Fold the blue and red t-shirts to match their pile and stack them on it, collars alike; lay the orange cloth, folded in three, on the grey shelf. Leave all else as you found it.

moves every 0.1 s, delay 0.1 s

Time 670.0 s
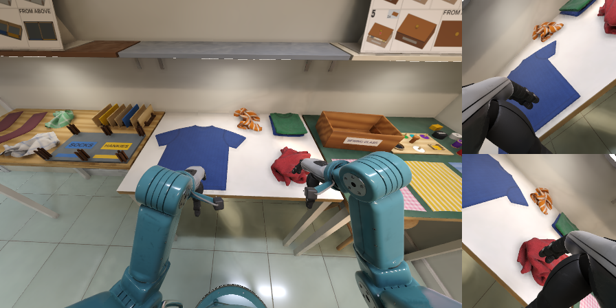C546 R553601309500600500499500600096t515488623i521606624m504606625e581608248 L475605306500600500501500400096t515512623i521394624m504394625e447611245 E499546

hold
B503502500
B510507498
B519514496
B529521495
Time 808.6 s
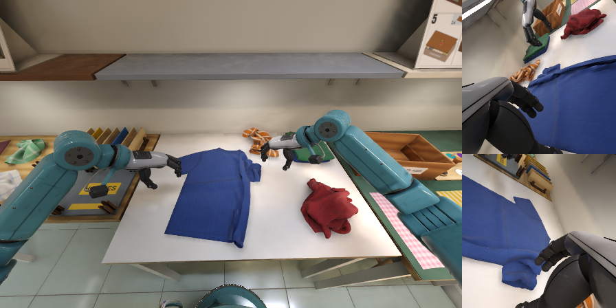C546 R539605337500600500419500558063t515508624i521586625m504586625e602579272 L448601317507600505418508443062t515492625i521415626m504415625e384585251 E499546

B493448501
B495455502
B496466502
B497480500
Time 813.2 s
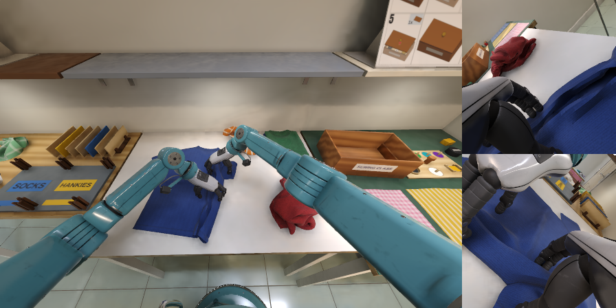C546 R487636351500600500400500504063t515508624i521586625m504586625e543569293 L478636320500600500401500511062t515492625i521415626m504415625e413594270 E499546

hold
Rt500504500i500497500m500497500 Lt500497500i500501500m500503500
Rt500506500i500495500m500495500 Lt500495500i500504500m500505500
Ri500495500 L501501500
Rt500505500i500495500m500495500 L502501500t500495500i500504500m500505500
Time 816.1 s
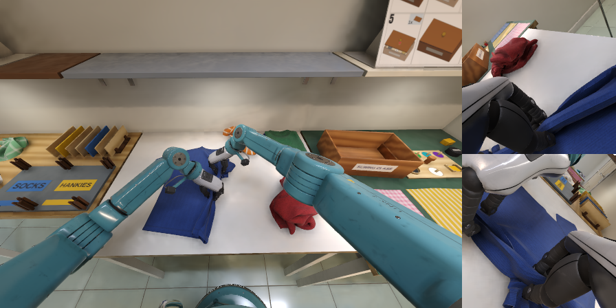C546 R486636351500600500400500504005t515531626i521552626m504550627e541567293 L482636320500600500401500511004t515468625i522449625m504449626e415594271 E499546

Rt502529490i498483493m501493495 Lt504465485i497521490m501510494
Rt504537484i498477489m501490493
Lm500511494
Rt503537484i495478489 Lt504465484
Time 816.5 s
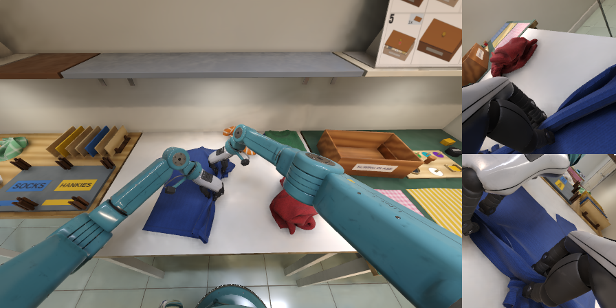C546 R486636351500600500400500504002t516533625i522551626m502551626e541567293 L482636320500600500401500511002t515467625i521450626m505449625e415594271 E499546

Ri497477489 Li497521489
Rm503489494
Ri497476488m503488494
hold
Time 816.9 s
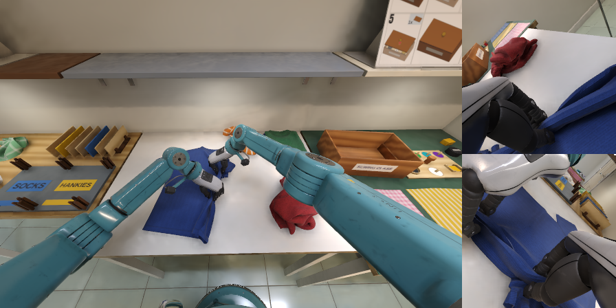C546 R486636351500600500400500504002t515534625i521551626m503551626e541567293 L482636320500600500401500511002t515467625i522450626m504449625e415594271 E499546

hold
R500500499 L500500500
R500498498t504537483 L500498499
R499496498 L501495497
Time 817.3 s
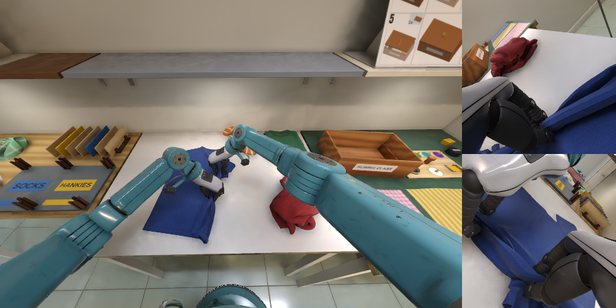C546 R486635350500600500400500504002t515533625i521551626m501550626e543567293 L482635320500600500401500511002t515467625i522450626m504449625e415594270 E499546

R499494497 L501494496
R499494497 L500495497
R500496498 L500496499
R499498499
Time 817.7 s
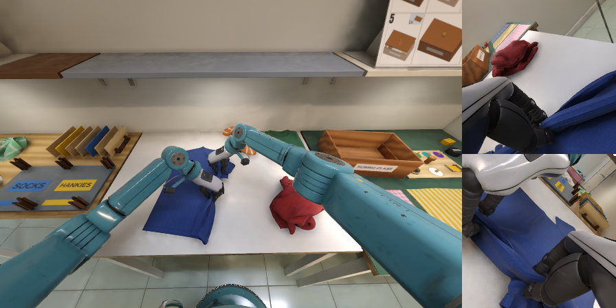C546 R486633349500600500400500504002t515533625i521550626m501550626e547568294 L482633318500600500401500511002t515467625i522450626m504449625e414594270 E499546

Re500496502
L500500499
hold
hold
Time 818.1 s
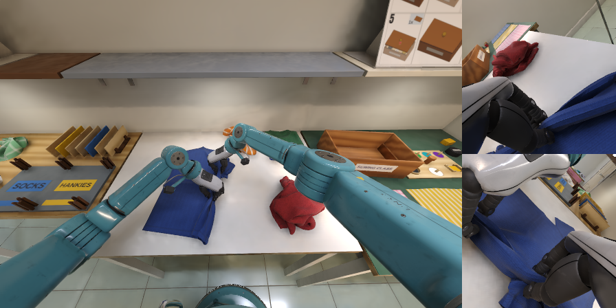C546 R486633349500600500400500504002t515533625i521550626m501550626e547567295 L482633318500600500401500511002t515467625i522450626m504449625e414594270 E499546

R499500498 L499500498
R498500496 L499499496
R498500495 L499499495
R498499495 L499499495
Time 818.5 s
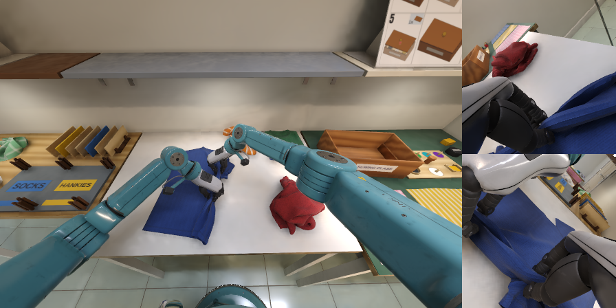C546 R485633348500600500400500504002t515533625i521550626m501550626e549567295 L482633317500600500401500511002t515467625i522450626m504449625e413594269 E499546

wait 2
R499500498
hold
L500500499
R498500497 L500500497
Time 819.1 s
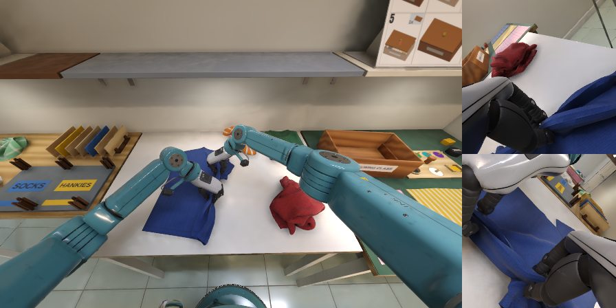C546 R485633348500600500400500504002t515533625i521550626m501550626e550567295 L482633316500600500401500511002t515467625i522450626m504449625e413594269 E499546

R498499495 L499500495
R497499494 L499499495
R497499494 L499499495
hold
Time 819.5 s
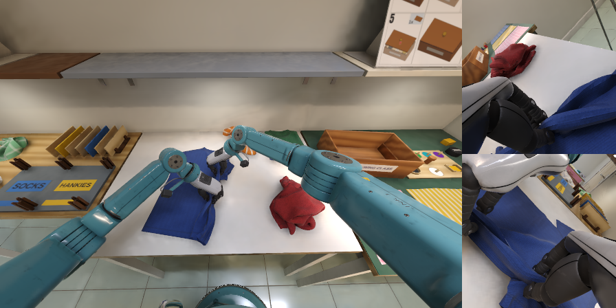C546 R485633347500600500400500504002t515533625i521550626m501550626e552567295 L482633315500600500401500511002t515467625i522450626m504449625e412595268 E499546

hold
hold
R497499495 L499500497
R496499493 L499499495
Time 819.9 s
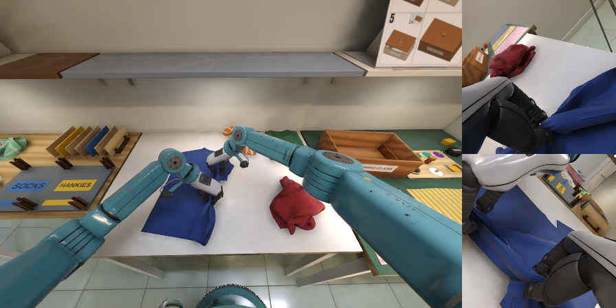C546 R485633346500600500400500504002t515533625i521550626m501550626e552568294 L481633314500600500401500511002t515467625i522450626m504449625e412595267 E499546

R496499492 L499499494
R496499492 L499499494
hold
R496498495
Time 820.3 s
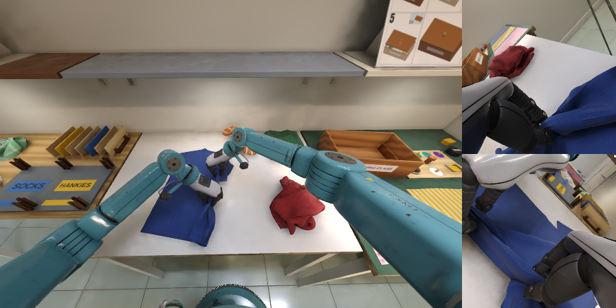C546 R484633345500600501400500504002t513533625i521550625m501551626e554568294 L481632312500600500401500511002t515467625i522450626m504449626e411595266 E499546

hold
hold
R496499493 L499499496
R495498492 L499499494
R495498491 L499499493
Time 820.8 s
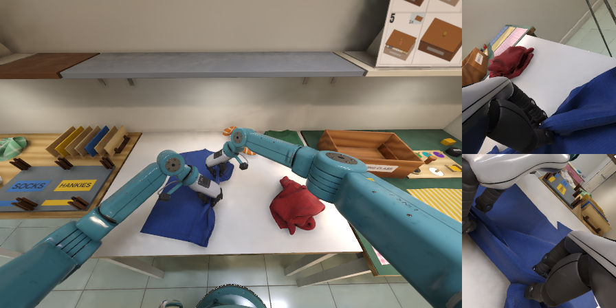C546 R484633344500600501400500504002t513533625i521549625m501551626e555568294 L481632312500600500401500511002t515467625i522450625m504449626e410595266 E499546

R495498492 L499499493
hold
R495498494
hold
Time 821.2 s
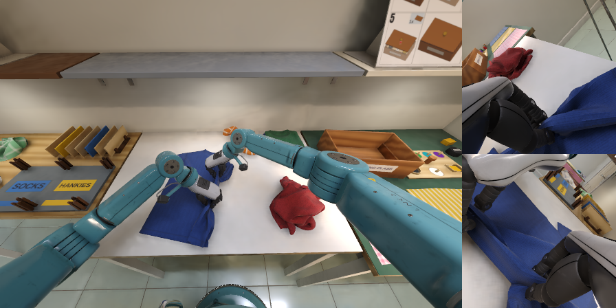C546 R484633343500600501400500504002t511533625i521549625m501551626e555568294 L481632311500600500401500511002t515467625i522450625m504449626e409595265 E499546

R496498494
hold
hold
R495498493 L499500495
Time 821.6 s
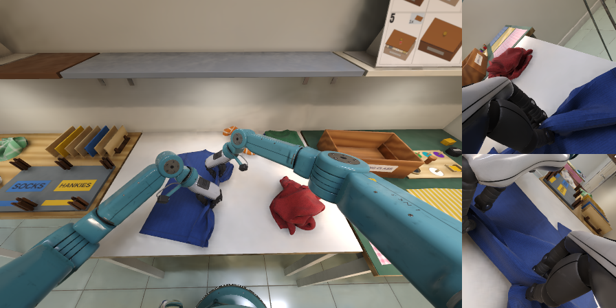C546 R484633343500600501400500504002t511533625i521549625m501551626e556568294 L481632310500600500401500511002t515467625i522450625m504449626e409595265 E499546

R494498491 L499499493
R494498490 L499499493
R494497490 L498499493
R494497491499499500500
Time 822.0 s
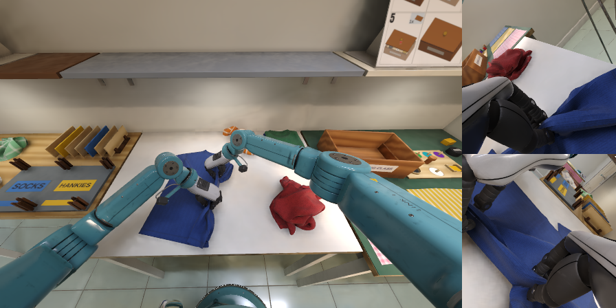C546 R483633342500600501400500505001t508533625i521548625m501551626e557568294 L480632309500600500401500511002t515467625i522450625m504449626e408595264 E499546

Rt511538484 L499500495
hold
hold
R495498492 L499499494
R494497491m504487493 L499499492
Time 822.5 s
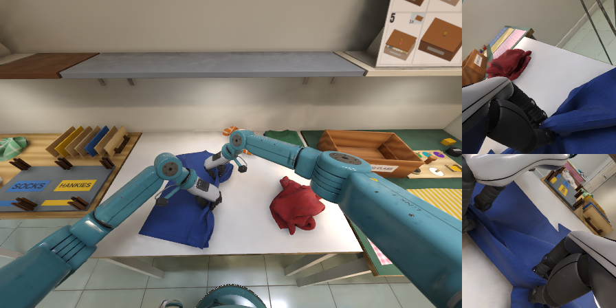C546 R483633341501600501400500504001t506533625i521546624m501551626e557568294 L480632309500600500401500511002t515467625i522450625m504449626e408596264 E499546

R494497490 L498500491
R494497489 L498500491
Rt514539484
hold
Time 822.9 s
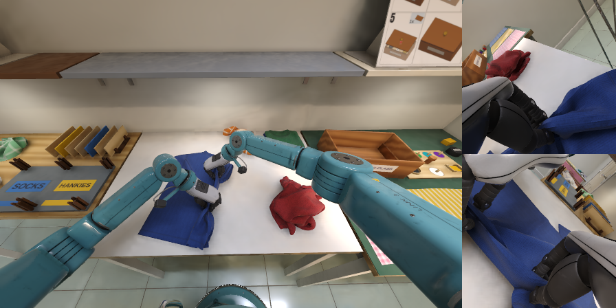C546 R483633340501600501400501505001t503532625i521545624m501550626e558568294 L480632307500600500401500510002t514466625i522450625m504448626e407596263 E499546

hold
R493497491 L499500493
R492497489 L498499491
R492496488 L498499490
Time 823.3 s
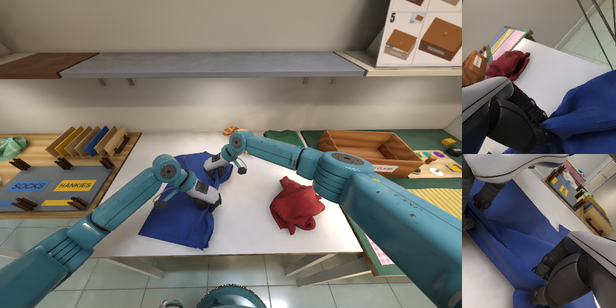C546 R483633339501600501400501505000t502532624i521545624m502550626e558568294 L480631306500600500401500511002t514466625i522450625m504448626e407596262 E499546

R492496488t516541484m504487493 L498499490
R493496489
hold
hold
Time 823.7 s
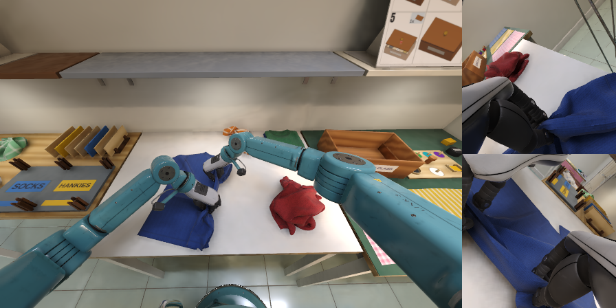C546 R482633338501600501400501505000t498532624i521543623m502549626e559568294 L480631305500600500401500510002t513466625i522451625m504448626e406596261 E499546

hold
R493496490 L499500492
R492496488 L498500490
R492496487 L498500489
R492496487 L498499489
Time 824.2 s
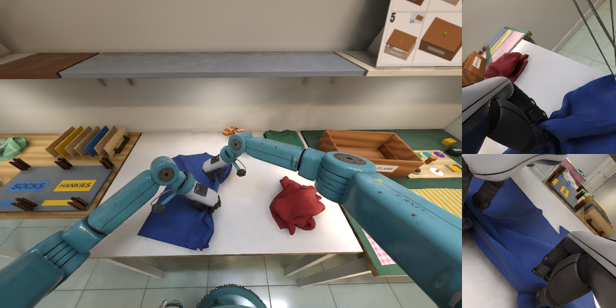C546 R482633337501600501400501505000t497532624i520542623m502548626e559568294 L479631304500600500401500510002t513466625i522451625m504447626e405596261 E499546

R492496488
Li497520490
Lt507466485
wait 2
Li498520490
hold
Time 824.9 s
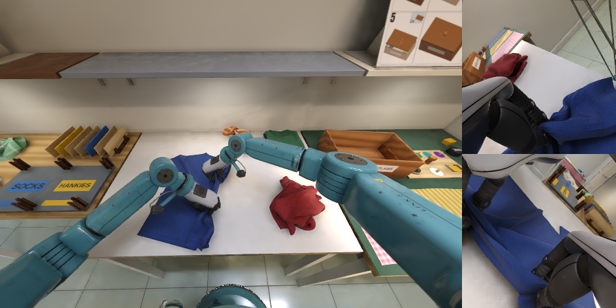C546 R482633337501600501400501505000t496532623i520542622m502548626e560568294 L479631303500600500401500510002t511466624i521451625m504447626e405596260 E499546

R492496489
L499500492
R492496489 L498500490
R492496488 L498500488m501514493
L498500488
R492496489 L498500489i498520490
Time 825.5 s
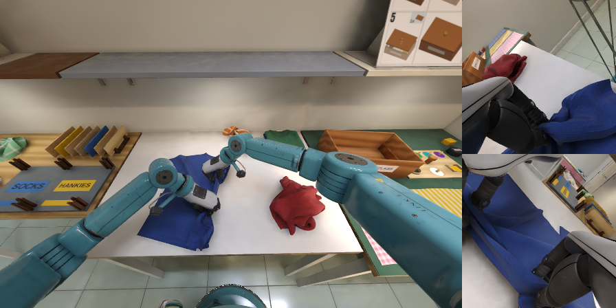C546 R482633336501600501400501505000t496532623i520542622m502548626e560568294 L479631302500600501401500510001t509466624i521451625m502447626e404596259 E499546

Lt510465485
R492496490 Li498520490
hold
hold
L499500490
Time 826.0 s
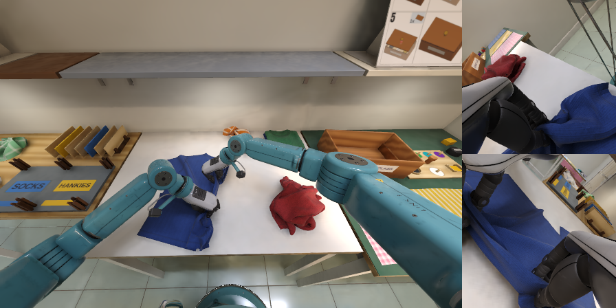C546 R482633336501600501400501505000t496532623i520542622m502548626e560569294 L479631301500600501401500510001t508466624i521452625m501447627e404596259 E499546

L498500486
R492496489 L497500486
hold
hold
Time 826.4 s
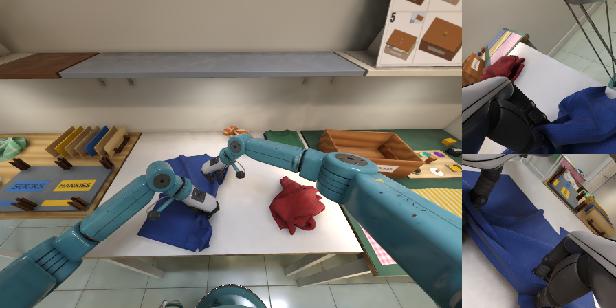C546 R481633335501600500400501505000t496532623i520542622m502548626e560569294 L478631299500600501401500510000t506465624i521453625m501447627e403596258 E499546

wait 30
L499500491
R493496489 L499500489
R492496487 L498500487
R492496488 L498500488
hold
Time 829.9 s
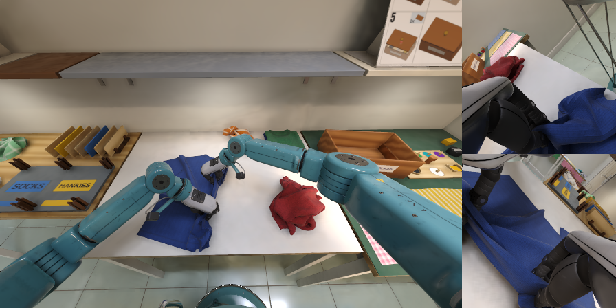C546 R481633334501600500400501505000t496532623i520542622m502548626e561569294 L478631298500600501401500510000t506465624i521453625m501447627e402597257 E499546

hold
R492495489 L498501488
R491495487 L498501486
R492496488 L498500488
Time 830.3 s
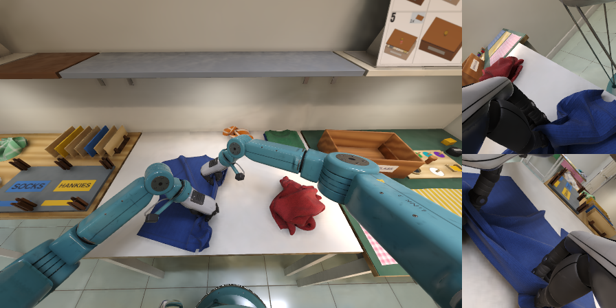C546 R481633333501600500400501505000t496532623i520542622m502548626e561569294 L478631297500600501401500510000t506465624i521453625m501447627e402597256 E499546

hold
hold
L499500491
R493495491
R492495489 L498500489
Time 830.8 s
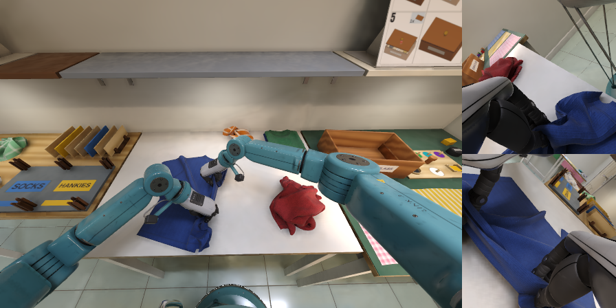C546 R481633333501600500400501505000t496532623i520542622m502548626e561569293 L478631297500600501401500510000t506465624i521453625m501447627e402597256 E499546

R492496487 L498500487
R492496488 L498500488
hold
L499500491
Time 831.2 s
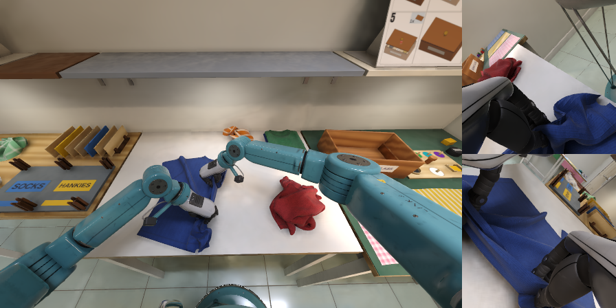C546 R480633332501600500400501505000t496532623i520542622m502548626e561569293 L478631296500600501401500510000t506465624i521453625m501447627e401597255 E499546

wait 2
R492495489 L498500489
R492495486 L498500487
L498500487
R493496490
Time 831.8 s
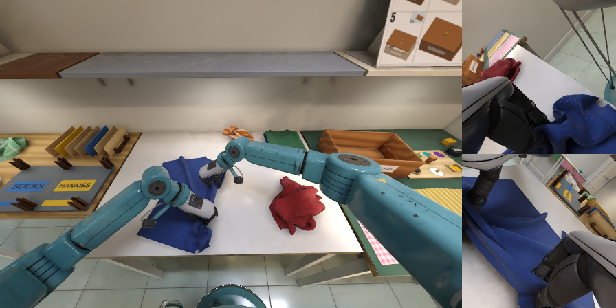C546 R480633330501600501400501505000t496532623i520542622m502548626e562569293 L477631294500600501401500510000t506465624i521453625m501447627e400597254 E499546

L499501491
hold
L499500492
R494496495e497497502 L500500496
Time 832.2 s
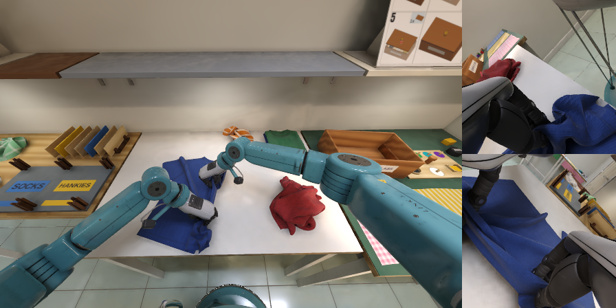C546 R480633330501600500400501505000t496532623i520542622m502548626e562569293 L477631294500600501401500510000t506465624i521453625m501447627e400597254 E499546

R496496499 L500501501
R498496503 L501501507
R500497507 L502501512
R502498510 L503502515
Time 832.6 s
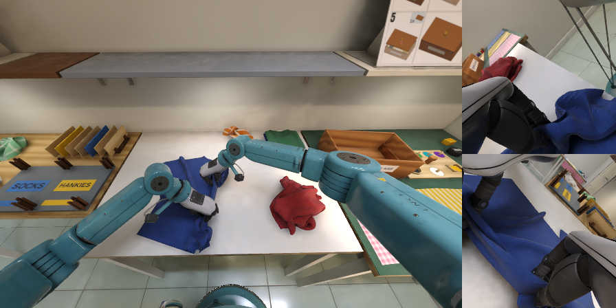C546 R481632334500600500400500505000t497533623i520541622m502548626e561568294 L478631299500600500401500510000t506465624i521453625m501447627e403596258 E499546

R503499512 L502502518
R504499513m503488493 L502502519
R505500515 L503501520
R506500516 L503501520
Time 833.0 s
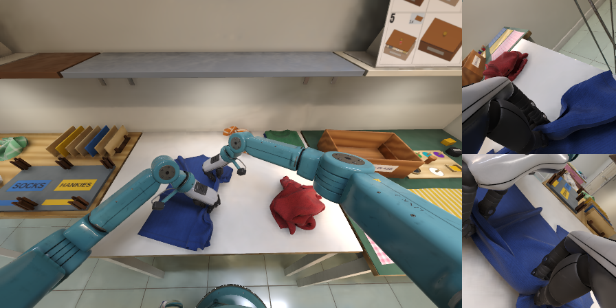C546 R483632340500600500400500504000t498535623i520540622m504550626e557568295 L480632308500600499401500511000t506465624i521453625m501447627e408595264 E499546

R506500515 L503502520
R505500513 L502501517
R503500509 L502500512
R502500504 L501500506
